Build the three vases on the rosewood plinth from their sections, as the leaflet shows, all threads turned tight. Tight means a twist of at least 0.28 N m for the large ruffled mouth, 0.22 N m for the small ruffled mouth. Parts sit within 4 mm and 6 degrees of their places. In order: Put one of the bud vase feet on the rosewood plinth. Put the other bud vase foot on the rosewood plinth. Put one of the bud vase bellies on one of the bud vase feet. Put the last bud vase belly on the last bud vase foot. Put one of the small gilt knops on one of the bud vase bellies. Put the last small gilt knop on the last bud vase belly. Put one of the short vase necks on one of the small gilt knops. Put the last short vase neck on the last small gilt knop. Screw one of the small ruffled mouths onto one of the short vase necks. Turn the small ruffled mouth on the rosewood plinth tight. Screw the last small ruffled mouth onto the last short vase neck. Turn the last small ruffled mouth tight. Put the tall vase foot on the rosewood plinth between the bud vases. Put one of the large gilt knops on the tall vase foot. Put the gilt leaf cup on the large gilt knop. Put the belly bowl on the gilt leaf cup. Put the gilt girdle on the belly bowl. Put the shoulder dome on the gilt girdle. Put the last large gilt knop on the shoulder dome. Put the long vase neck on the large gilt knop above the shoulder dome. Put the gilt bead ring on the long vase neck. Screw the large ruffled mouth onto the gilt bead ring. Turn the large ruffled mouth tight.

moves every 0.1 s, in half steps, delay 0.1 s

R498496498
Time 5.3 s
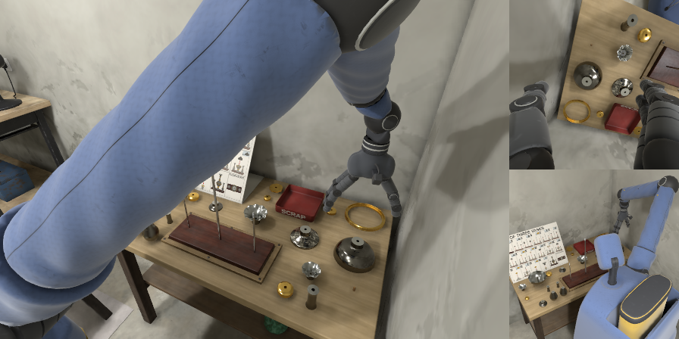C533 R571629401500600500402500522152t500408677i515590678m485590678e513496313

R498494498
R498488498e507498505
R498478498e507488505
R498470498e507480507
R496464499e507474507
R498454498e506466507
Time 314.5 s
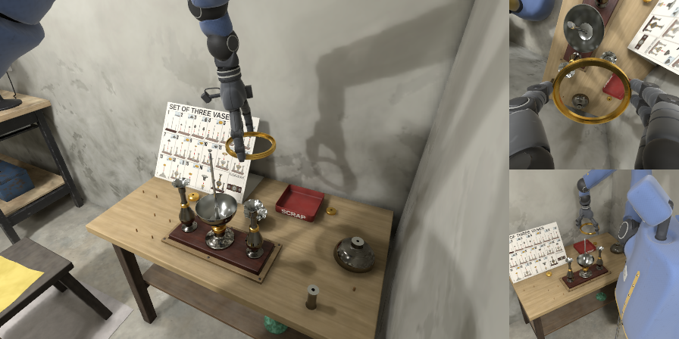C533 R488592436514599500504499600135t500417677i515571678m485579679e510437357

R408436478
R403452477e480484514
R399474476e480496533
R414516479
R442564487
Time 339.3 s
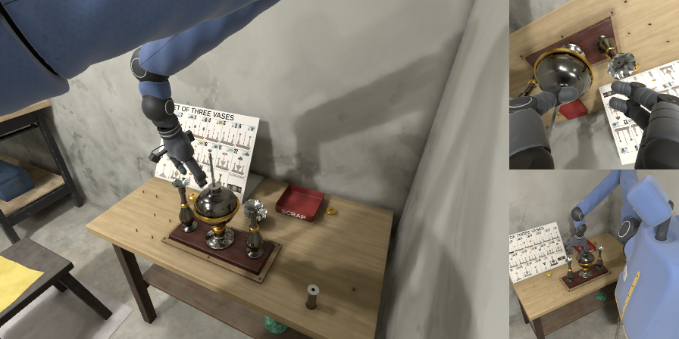C533 R449623438516595525438490578050t500463660i515536663m485537663e522482383

R462518604
R463528599502498498500
R466540595501498496500
R468552590501496496500
R469562586
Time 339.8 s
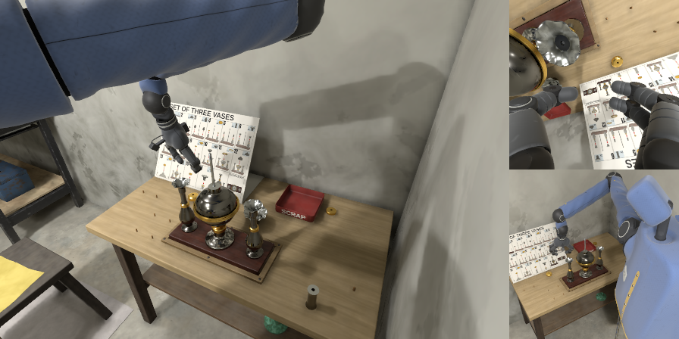C533 R440631465517596524436493577050t500463660i515536663m485537663e516507400

R472568581504496497500
R474576573
R476582564504496497500
R481590555
R486596544504498497500
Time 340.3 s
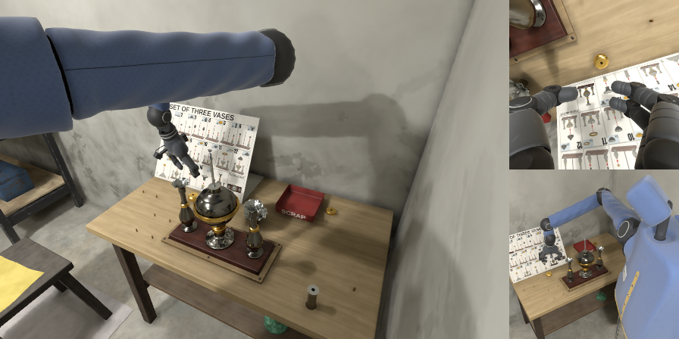C533 R433652486518595524434494575050t500463660i515536663m485537663e506532412

R492596528504498497500e467560519
R495590513504498497500
R499572504
R500558498502498500500
R502536498
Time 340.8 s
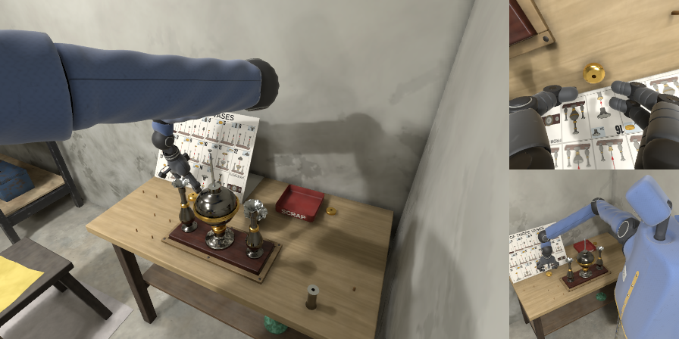C533 R431675492520595524433495574050t500463660i515536663m485537663e498548417

R500522498
R500508498
hold
R499498496
hold
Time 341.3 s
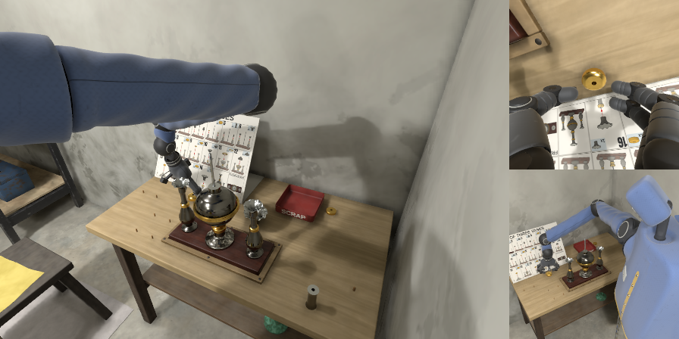C533 R431680492519595525433495574050t500463660i515536663m485537663e497551417

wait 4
R502496498
hold
hold
hold
R500508498
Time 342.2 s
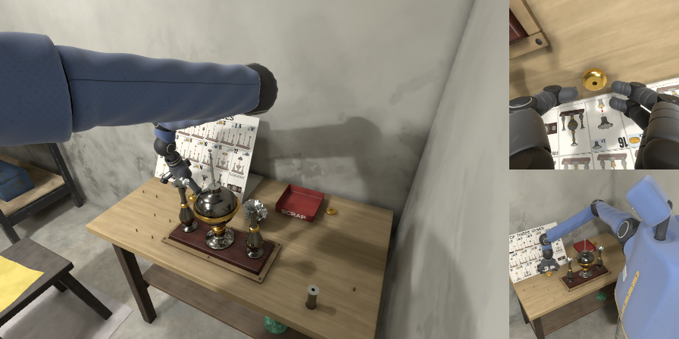C533 R431680492519595525433495574050t500463660i515536663m485537663e497551417

R500520498
R500530498
R500530498
R500524498
R500514498
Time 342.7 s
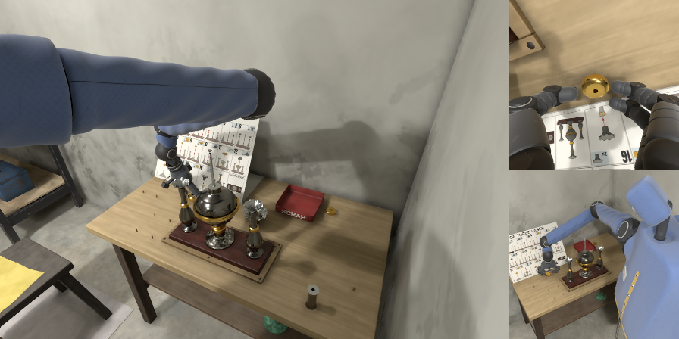C533 R431686492519595524433495574050t500463660i515536663m485537663e496554417

R500504498
hold
R500498498
hold
hold
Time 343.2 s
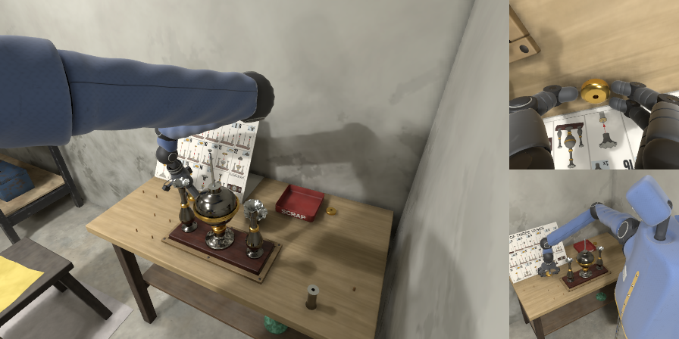C533 R431689492519595525433495574050t500463660i515536663m485537663e495556417

hold
R500498498t500504498i500495497m500495497
R500500500
R500502498
Rt500500499i500501499m500500499
Rt500503499i500499499m500499499
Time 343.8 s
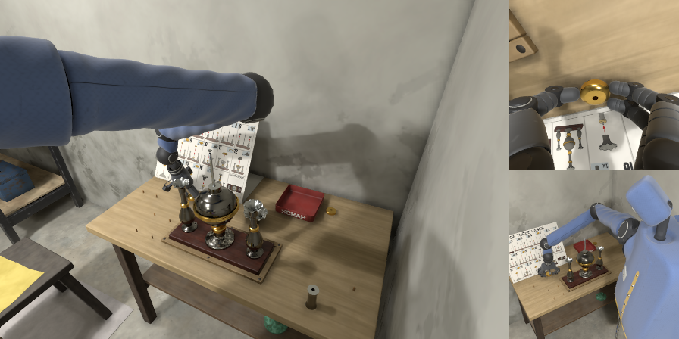C533 R431690492519595525433495574043t500467658i515532660m485532660e495556417

Rt500505498i500497498m500496498
Rt500501501i500499500m500499500
Ri500499501
hold
Rt500499501m500500501
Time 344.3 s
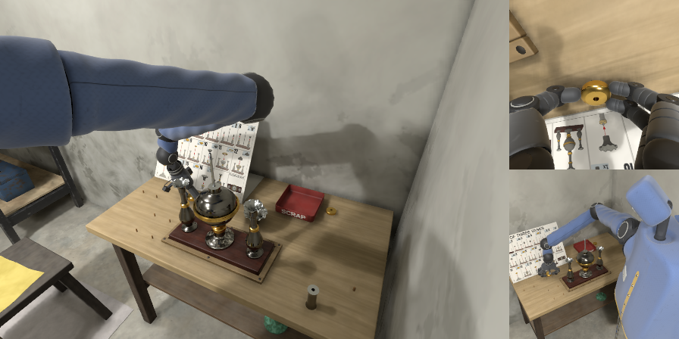C533 R431690492519595525433495574040t500468658i515532659m485531659e495556417

hold
Rm500495500
Rt500501500
Rt500503499i500498500m500499500
Rt500505498i500497499m500499499
Rt500505498
Rt500505498i500496498m500496498
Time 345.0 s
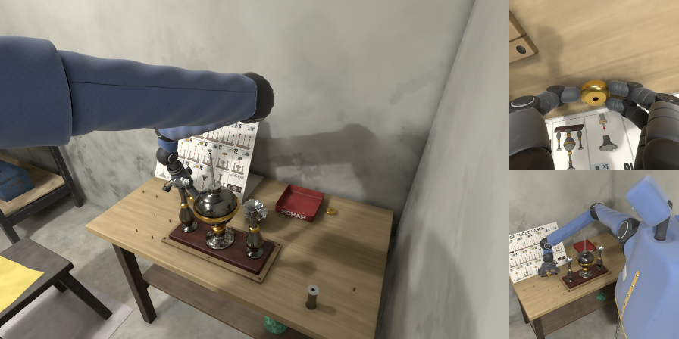C533 R431690492519595525433495574039t500468659i515530660m485530660e495556417

hold
Rt500505499
Ri500496499
R500494498
R500492498
R500488498
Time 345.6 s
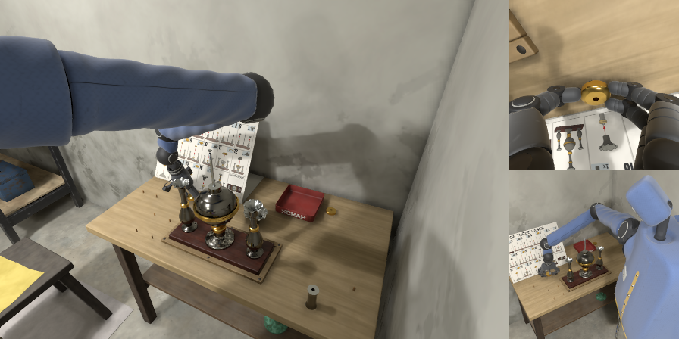C533 R431690492519595525433495574038t500469659i515530660m485530660e495556417

R499484496
R500476498
R500462498
R505446497500498500500
R518430490500496500500
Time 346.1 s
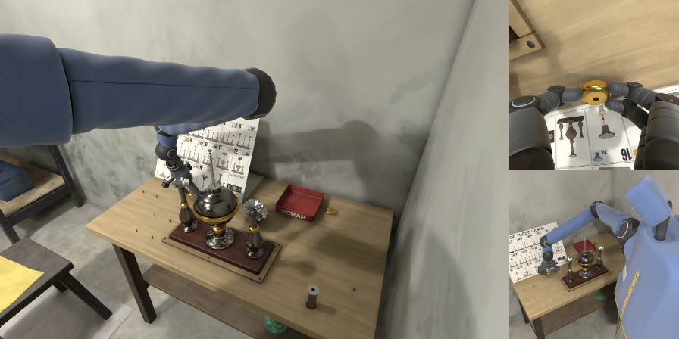C533 R431684492519595525432494573038t500469659i515530660m485530660e496553416

R536418485500494500500i500495498
R549410478500492500500t500505498m500495498
R554408477500490500500t500506498i500494498m500494498
R558404476500488502500
R558406474500486502500
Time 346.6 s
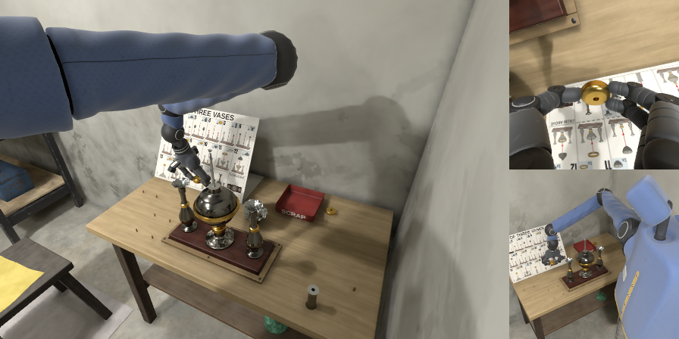C533 R443662488518595527427494568038t500469659i515530660m485530660e507533411

R557406468500486500500t500507498i500493498
R551408459498486500500
R545408452498486502500
R542408444500486502500e526382436
R536412437500488502500
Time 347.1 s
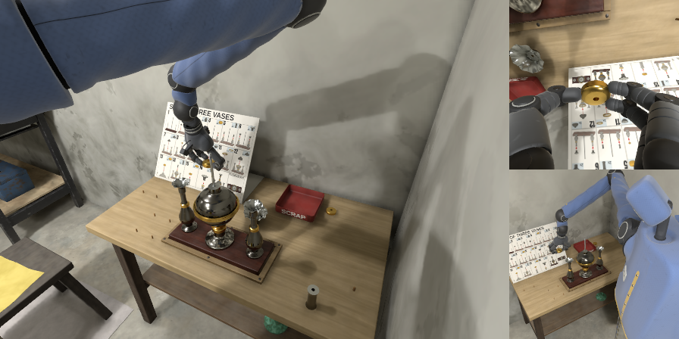C533 R455640480514594530420493559037t500470659i515530660m485530660e517500398

R531414432500488502500
R526418427498486500500
R523422422498486500500
R518422419500486502500
R516424417500486502500
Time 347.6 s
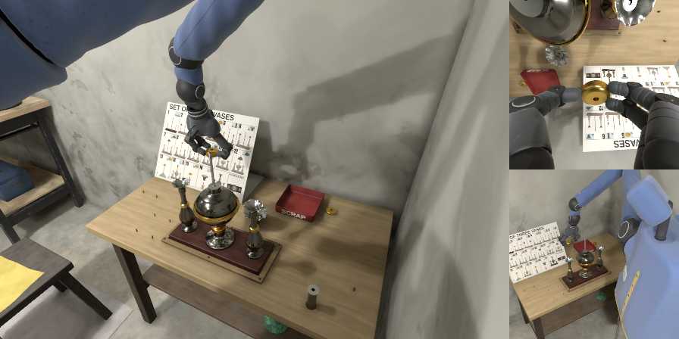C533 R463617460510594532413493548037t500470659i515530660m485530660e520471378

R513426416498488502500
R513428416498488502500
R513434422
R511442434498494502500
R510452447498496500500
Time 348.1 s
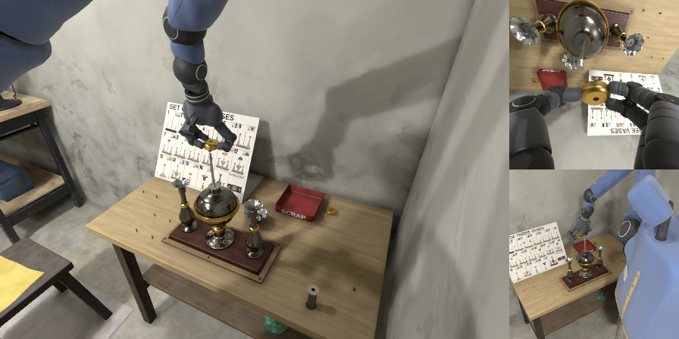C533 R467599439506594533408491539037t500470659i515530660m485530660e520449352

R506464460
R501476475t500506498i500494498
R499486486t500504498i500495498m500495498
R499492494
R499494496
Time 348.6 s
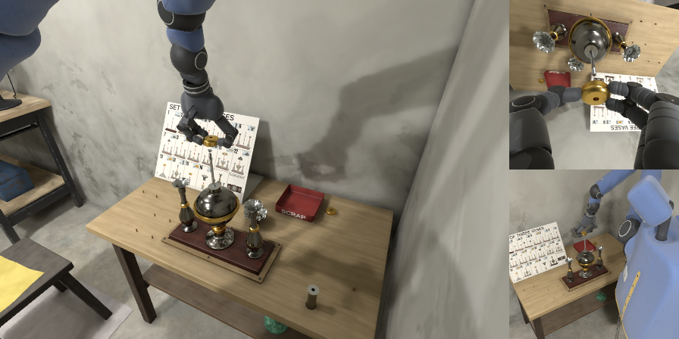C533 R468592431505594533408492538038t500469659i515530660m485530660e518441339

hold
hold
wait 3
R498498500
hold
hold
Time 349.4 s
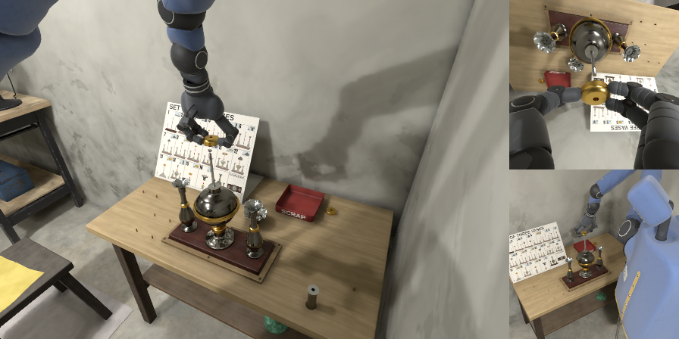C533 R468592431505594532408492538038t500469658i515530660m485530660e518441338

R493504487504500499500
R489510478506500499500
R490512480506500499500
R493512487504500497500
R496512493
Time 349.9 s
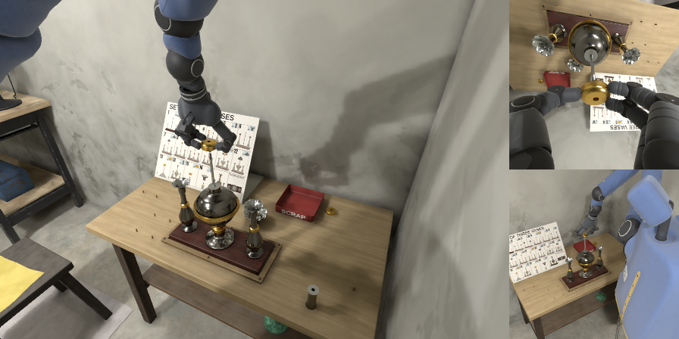C533 R467594428505593536408491538038t500469658i515530660m485529660e519442337

R497512496
R498510498
R498506498
R498504498
R498504498
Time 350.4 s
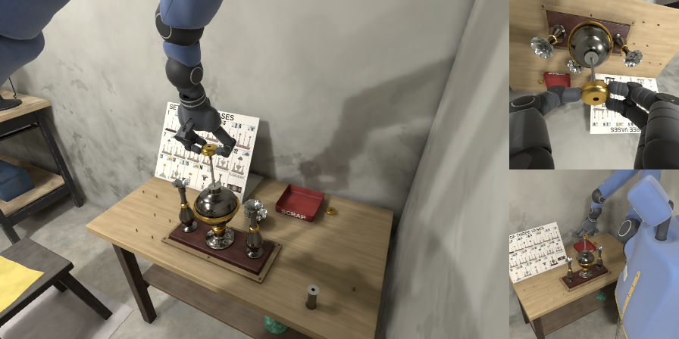C533 R467598428506593536408492538038t500469658i515530660m485529660e520444340

R498504498
hold
hold
hold
R500514498
R500532498e518534519
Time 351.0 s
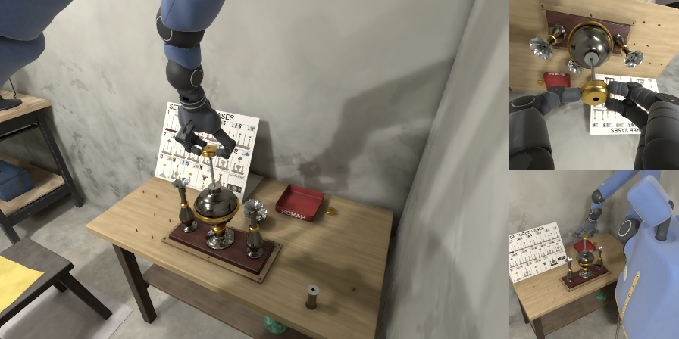C533 R467599428506593536408492538038t500469658i515530660m485529660e520445341

R498554498
R500566500
R498572498t500505499
R496570499t500506499m500494498
R497560496i500494498
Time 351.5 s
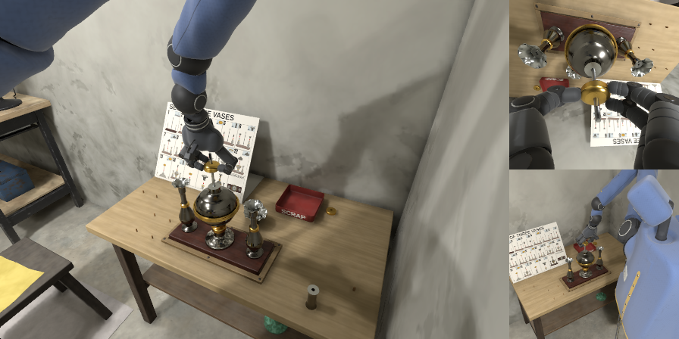C533 R467612428506593536408492538038t500469658i515530660m485529660e524456350

R497548496t500507498m500493497
R498530498
R500518498t500506498m500494497
R500508498t500504499i500496499m500495498
hold
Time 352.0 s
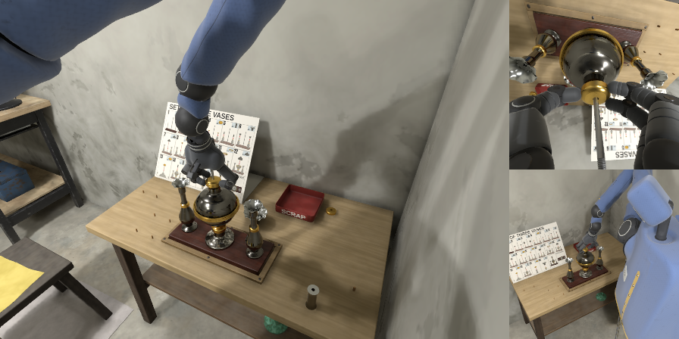C533 R467626428506593536408492538038t500469659i515530660m485529660e526464358

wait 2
Rt500502499i500498499m500498499
Rt500500499i500499500m500499500
Rt500499500i500502500m500502500
Rt500497500i500503500m500503500
Rt500496500i500504500m500505500
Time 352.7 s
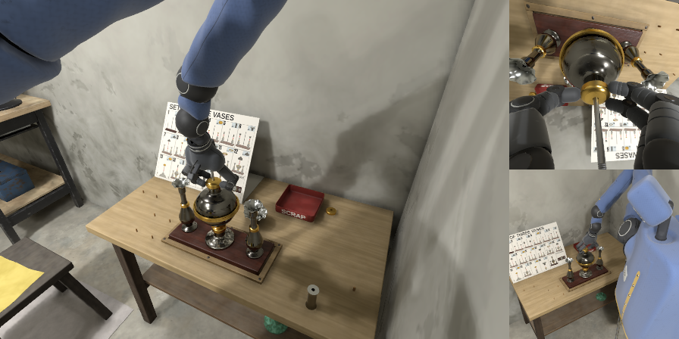C533 R467626428506593536408492538040t500468659i515531660m485530660e526464358

R498498498t500494503i500505504m500506503
Rt500496503i500504503
hold
R498490498
R497476496
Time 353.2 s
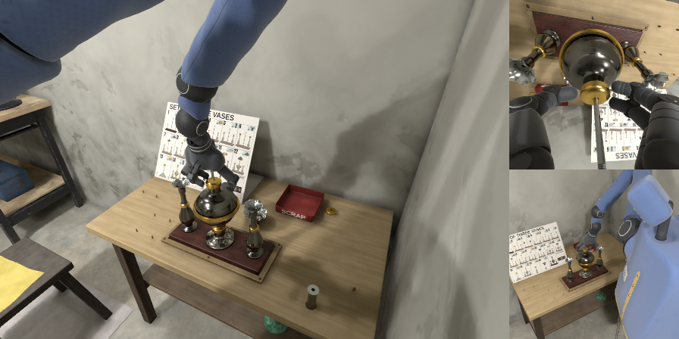C533 R467626428506593536408492538052t500462662i515536663m485536663e526464358

R499466496
R500466498
R500476498
hold
hold
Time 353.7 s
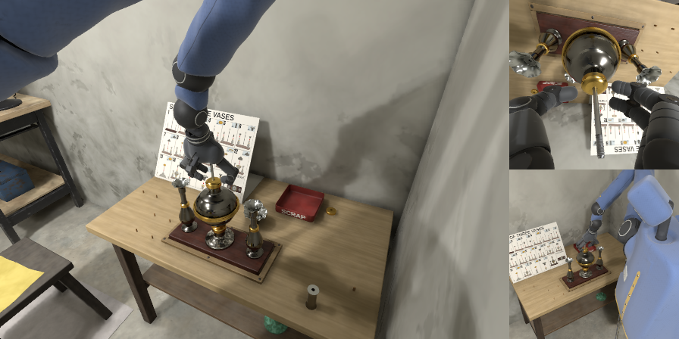C533 R467620427506593536408492538052t500462662i515536663m485537663e525460355

hold
hold
R490488482t500505497i500496497m500496497
R486480462t500506497i500495497m500495497e503490475
R496480442
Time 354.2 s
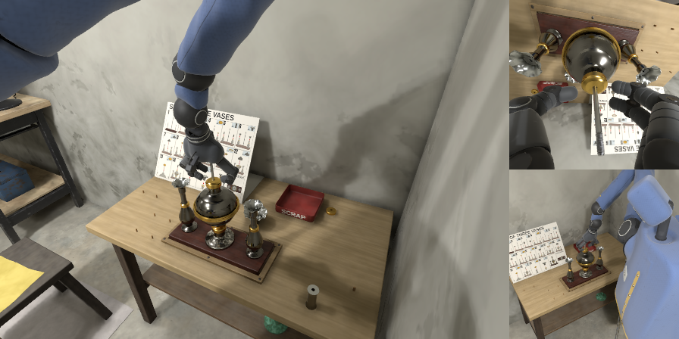C533 R466619427506593536408492538050t500463661i515536663m485536663e525459354

R515488425498500500500t500502499i500497499m500497499
R543500420494500501500i500497500m500497500
R564514424491500504500
R576522433489500504500t500501500e507486423
R583526438488498502500
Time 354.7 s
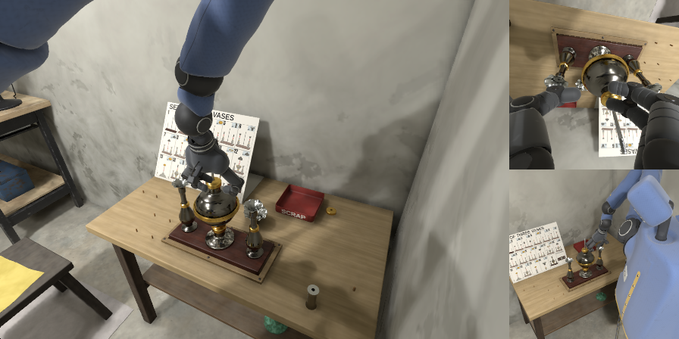C533 R474619409505594533408492538040t500468659i515530660m485530660e525452338

R586528443488498502500
R585530446488500502500
R585530448488500502500
R583530448488500500500e504504481
R585530448488500500500e505508487
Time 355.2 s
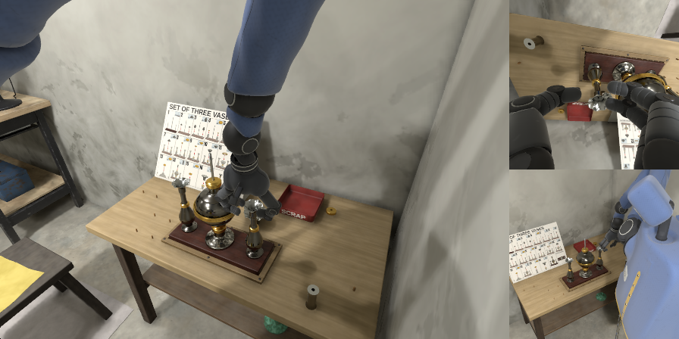C533 R496627393502597523408493538038t500468659i515529660m485530660e525449324

R587530445486500503500e505510495
R585534446486500503500e507514505
R582538451488500500500e511522514
R576546454488500500500e517532523
R572556455488500500500
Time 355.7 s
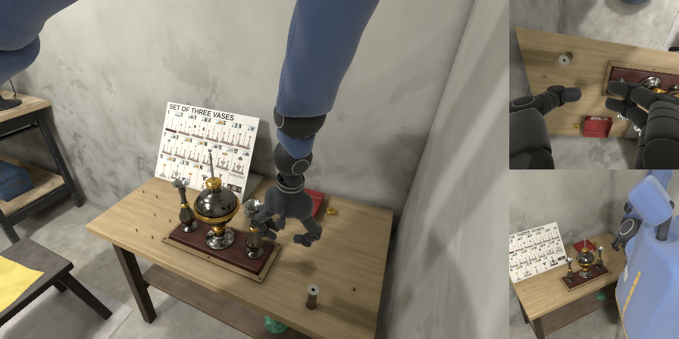C533 R519637379500599513408495538038t500468659i515529660m485530660e527452321

R561570461488498500500
R553578469490498500500
R534580479492500500500
R518576488494500499500e525574544
R505566495
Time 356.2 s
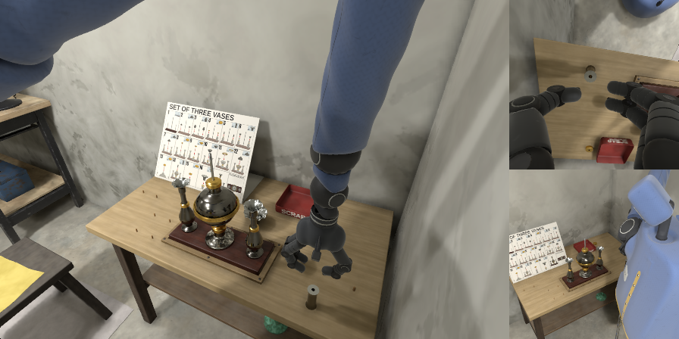C533 R535656369498600503407496538038t500468659i515529660m485530660e533465330

R498550498498500498500
R496532501
R496518501
R498506498
R498502500
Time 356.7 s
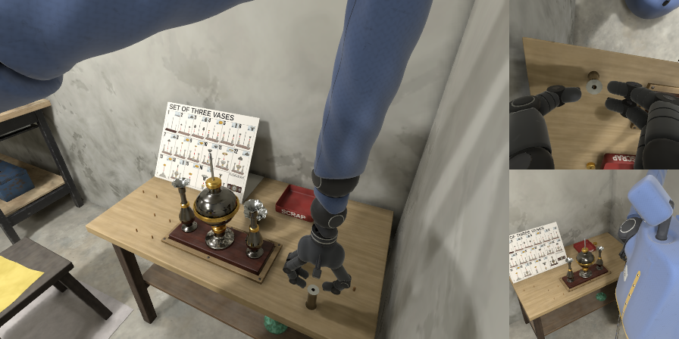C533 R536669369498600501407497538038t500468659i515529660m485530660e536476336

hold
R496498501
hold
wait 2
R498512500
R498528500
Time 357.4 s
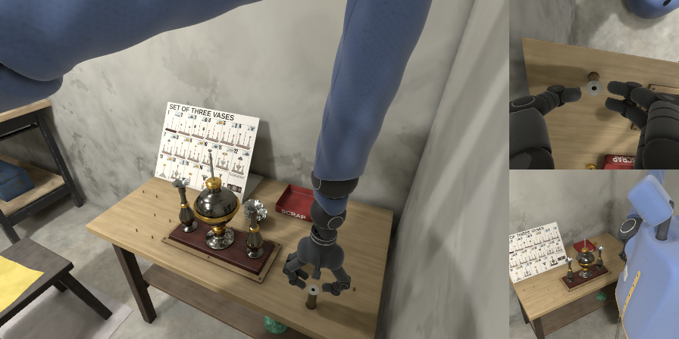C533 R536670368498600501407498538038t500468659i515529660m485530660e536477337

R498540502
R498540500
R496532501
R498520498
R497508496
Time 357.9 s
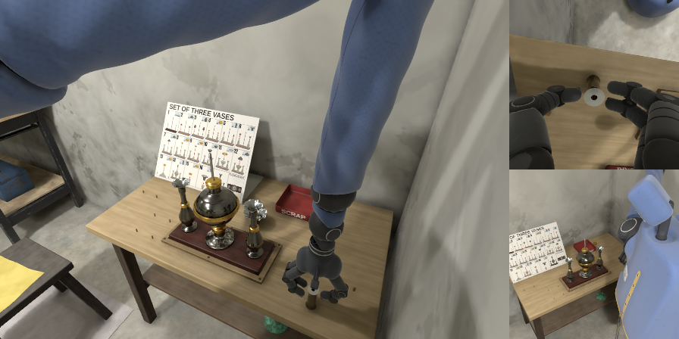C533 R536679369498600501407497538038t500468659i515529660m485530660e537485342

R498502498e503514504
R498498500e502512502
hold
hold
Rt500504500i500496500m500496500
Rt500505500i500495500m500495500
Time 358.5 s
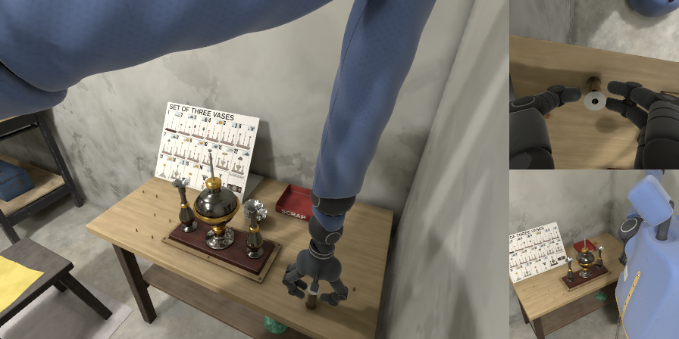C533 R536681368498600501407497538038t500468659i515529660m485530660e538486342

Ri500495500m500495500
Rt500503500i500495500m500495500
Rt500503500i500495500m500495500
Ri500495500m500495500
Rt500503500i500495500m500495500
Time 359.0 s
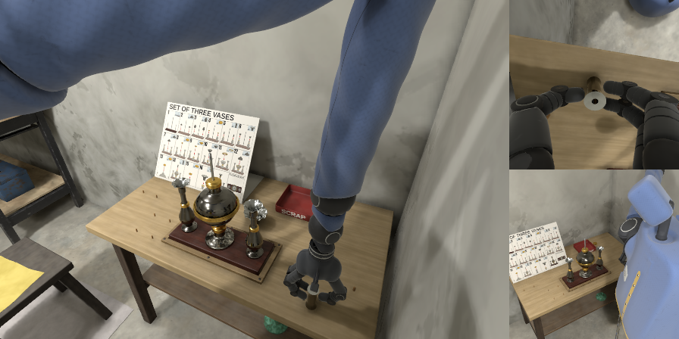C533 R536681368498600501407498538026t500474659i515522660m485523660e538486342

Rt500504500i500495500m500495500
Rt500504500i500495500m500495500
Rt500500499i500495500m500499500
Ri500495499
Ri500494499
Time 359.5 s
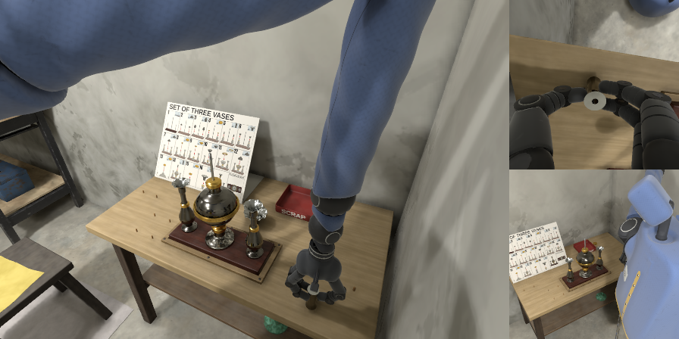C533 R536681368498600501407498538017t500478659i515516660m485518661e538486342

hold
Ri500495500
Ri500495500
Rt500503499i500499499m500498499
R498498500t500506498i500498498m500496498
